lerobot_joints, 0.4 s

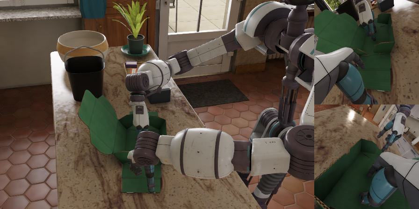R joints 54 34 -51 96 74 -71 -31, 648 -40 23, 0 0 -100, 25 97 0, 32, tips 22 24 153, 21 99 155, 9 54 93. L joints 87 47 -91 80 111 -61 -51, 717 226 58, -8 9 -99, -22 97 10, 68, tips 21 2 153, 21 -118 154, 9 -54 93. Torso joints 568. Base. Camera 947 1042 938, -27 -79 -55, -95 30 3
{"right_j1.pos": 53.6, "right_j2.pos": 33.5, "right_j3.pos": -51.1, "right_j4.pos": 96.2, "right_j5.pos": 74.2, "right_j6.pos": -70.5, "right_j7.pos": -30.6, "right_grip.pos": 27, "right_thumb_x.pos": 21.6, "right_thumb_y.pos": 23.8, "right_thumb_z.pos": 152.8, "right_index_x.pos": 21.0, "right_index_y.pos": 98.7, "right_index_z.pos": 154.5, "right_middle_x.pos": 8.7, "right_middle_y.pos": 54.5, "right_middle_z.pos": 92.6, "left_j1.pos": 86.6, "left_j2.pos": 46.7, "left_j3.pos": -91.3, "left_j4.pos": 80.0, "left_j5.pos": 111.0, "left_j6.pos": -61.1, "left_j7.pos": -50.9, "left_grip.pos": 57, "left_thumb_x.pos": 21.0, "left_thumb_y.pos": 2.1, "left_thumb_z.pos": 152.9, "left_index_x.pos": 21.0, "left_index_y.pos": -118.2, "left_index_z.pos": 154.1, "left_middle_x.pos": 8.7, "left_middle_y.pos": -54.2, "left_middle_z.pos": 93.1, "t1.pos": 568.4, "forward.pos": 0.0, "left.pos": 0.0, "turn_left.pos": 0.0}

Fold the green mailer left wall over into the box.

{"right_j1.pos": 52.8, "right_j2.pos": 33.6, "right_j3.pos": -51.4, "right_j4.pos": 95.4, "right_j5.pos": 73.7, "right_j6.pos": -69.7, "right_j7.pos": -31.6, "right_grip.pos": 30, "right_thumb_x.pos": 22.6, "right_thumb_y.pos": 18.0, "right_thumb_z.pos": 153.9, "right_index_x.pos": 21.9, "right_index_y.pos": 93.4, "right_index_z.pos": 154.7, "right_middle_x.pos": 8.7, "right_middle_y.pos": 54.5, "right_middle_z.pos": 92.7, "left_j1.pos": 91.3, "left_j2.pos": 51.2, "left_j3.pos": -96.8, "left_j4.pos": 88.2, "left_j5.pos": 101.1, "left_j6.pos": -55.2, "left_j7.pos": -26.7, "left_grip.pos": 57, "left_thumb_x.pos": 21.2, "left_thumb_y.pos": 2.1, "left_thumb_z.pos": 152.9, "left_index_x.pos": 21.1, "left_index_y.pos": -118.4, "left_index_z.pos": 154.0, "left_middle_x.pos": 8.7, "left_middle_y.pos": -54.2, "left_middle_z.pos": 92.6, "t1.pos": 566.7, "forward.pos": 0.0, "left.pos": 0.0, "turn_left.pos": 0.0}
